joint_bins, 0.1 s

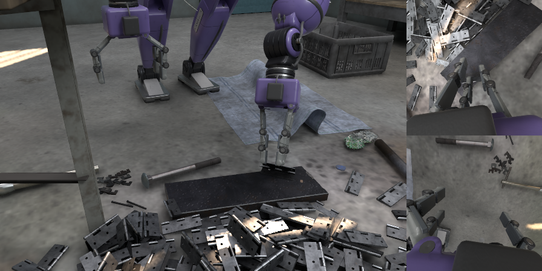R joints 30 46 -16 116 31 -83 38, 420 -250 202, 0 0 -100, 0 -100 0, 128. L joints 82 30 -76 54 27 -24 31, 681 -9 74, 41 -29 -86, -69 -72 -8, 24. Torso joints 22. Camera 1181 -395 452, -81 35 -47, 40 92 0

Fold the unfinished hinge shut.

128 128 128 128 128 128 128 255 130 125 126 122 131 131 126 47 128
